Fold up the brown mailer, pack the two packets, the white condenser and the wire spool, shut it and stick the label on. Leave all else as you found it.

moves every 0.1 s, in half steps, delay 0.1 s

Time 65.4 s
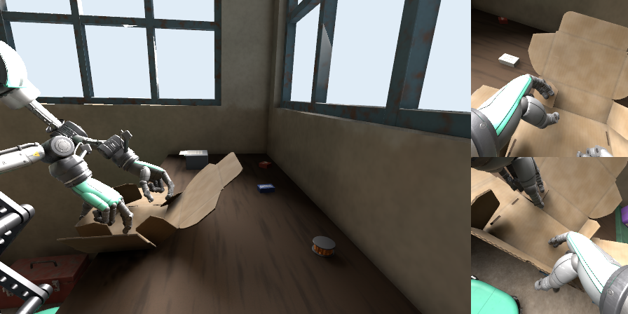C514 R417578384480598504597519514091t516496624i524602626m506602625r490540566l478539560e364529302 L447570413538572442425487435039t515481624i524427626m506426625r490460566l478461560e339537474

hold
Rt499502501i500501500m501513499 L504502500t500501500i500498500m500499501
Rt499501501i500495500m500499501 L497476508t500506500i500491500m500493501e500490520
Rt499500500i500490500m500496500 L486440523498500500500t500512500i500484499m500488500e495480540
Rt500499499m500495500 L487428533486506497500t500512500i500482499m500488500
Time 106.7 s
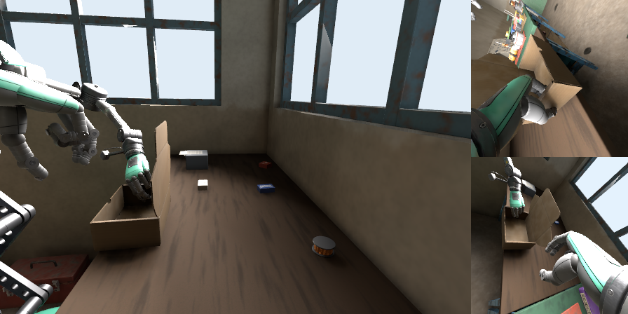C514 R437518329506599515543484589040t515519624i523574625m506575625r490540566l479539560e353491267 L431575425540591505485501599005t514468624i524448625m506447624r490457556l478458551e353499498

R502484478
R500500500
hold
hold
R500504500 L500500500
R502510500e502514500 Le500502504
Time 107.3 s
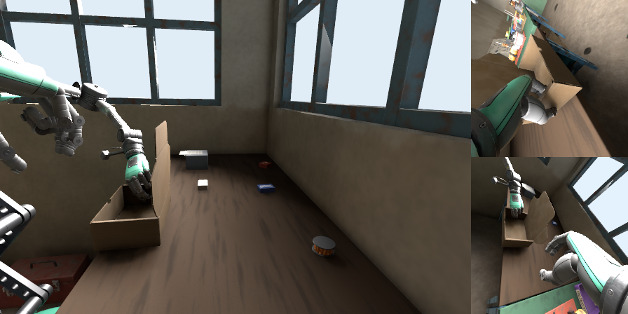C514 R437515323506599516542483589040t515519624i523574625m506575625r490540566l479539560e351489265 L431575425540591505485501599005t514468624i524448625m506447624r490457556l478458551e353499498

R502516500e504524502 Le500508506
R500522500e504534502 L500498500e499512508
R500524500e502536500 Le499514510
R500530500e504540500 L502498500e499520510
R500534500e504544500 Le499524512
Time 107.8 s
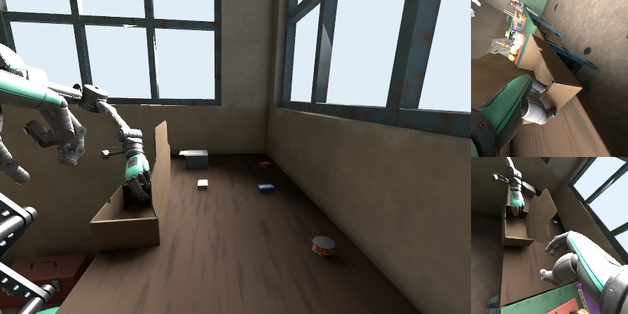C514 R438519323506599516542483589040t515519624i523574625m506575625r490540566l479539560e351496266 L431575425540591505485501599005t514468624i524448625m506447624r490457556l478458551e353501500

R500536502e504546500 Le499524512
R500540500500500502500e504548498 Le499526514
R500542500e504550498 L502496500e499528514
R500544500e504552498 Le499530514
R500544500e502550498 Le501530512
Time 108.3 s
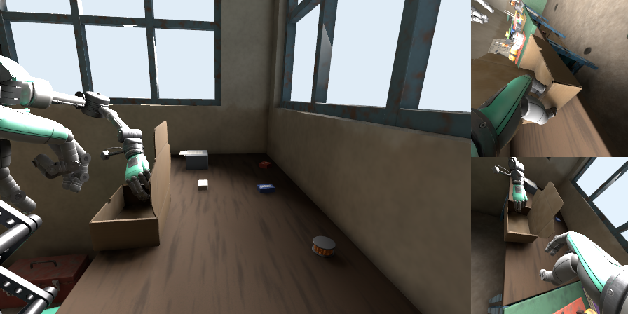C514 R438530323505599516542483589040t515519624i523574625m506575625r490540566l479539560e352508265 L431575425540591505485501599005t514468624i524448625m506447624r490457556l478458551e353508503

R500544500e502550498 Le501530512
R500544500e502548496 L500498500e501530512
R500542500e502548496 Le503532512
R500540500e504550496 Le503536510
R498536500e504550496 L502500500e503536510
